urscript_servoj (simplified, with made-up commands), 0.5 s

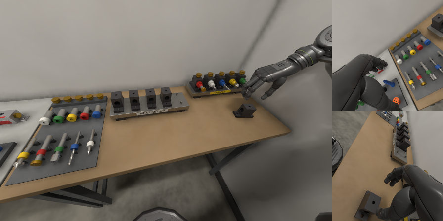R joints 106 76 -61 75 120 -106 -65, 460 -467 110, 0 1 -100, 24 97 1, 58, tips 15 10 125, 24 83 126, 6 83 125, -10 41 66, -22 40 59. L joints 156 77 -87 122 101 -102 46, 386 324 213, 0 0 -100, -100 0 0, 96, tips 15 12 123, 21 -106 124, 4 -106 125, -13 -107 122, -28 -104 102. Torso joints 118. Base. Head -15 31. Camera 217 -23 361, 66 -22 -72, -24 -97 7
right: servoj([1.8575, 1.3341, -1.0727, 1.3086, 2.0996, -1.8485, -1.1258])
right: rq_move(101)
right: set_thumb([0.015, 0.010, 0.125])
right: set_index([0.024, 0.083, 0.126])
right: set_middle([0.006, 0.083, 0.125])
right: set_ring([-0.010, 0.041, 0.066])
right: set_little([-0.022, 0.040, 0.059])
left: servoj([2.7211, 1.3504, -1.5225, 2.1323, 1.7635, -1.7740, 0.8045])
left: rq_move(0)
left: set_thumb([0.015, 0.012, 0.123])
left: set_index([0.021, -0.106, 0.124])
left: set_middle([0.004, -0.106, 0.125])
left: set_ring([-0.013, -0.107, 0.122])
left: set_little([-0.028, -0.104, 0.102])
set_torso([0.118])
set_base([0.000, 0.000, 0.0000])
set_head([-0.2564, 0.5394])

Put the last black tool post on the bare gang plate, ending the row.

right: servoj([1.8025, 1.3578, -1.0815, 1.2949, 2.1028, -1.8422, -1.2203])
right: set_index([0.024, 0.082, 0.126])
right: set_middle([0.006, 0.083, 0.126])
right: set_little([-0.021, 0.040, 0.059])
set_base([0.000, 0.000, -0.0001])
